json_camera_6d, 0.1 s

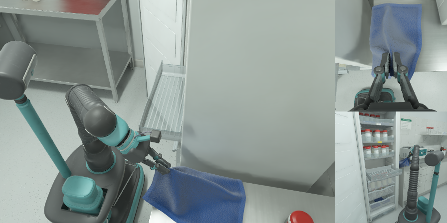R -11 164 710, 68 60 42, -21 71 -67, 7. Camera 1659, 0 -69 -73
{"arm": {"position": [-0.011, 0.164, 0.710], "rotation": [0.698, -0.371, -0.613, -0.210, 0.711, -0.671], "gripper": 0.007}}

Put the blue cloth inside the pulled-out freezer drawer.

{"arm": {"position": [-0.028, 0.119, 0.696], "rotation": [0.623, -0.413, -0.664, -0.236, 0.710, -0.663], "gripper": 0.007}}
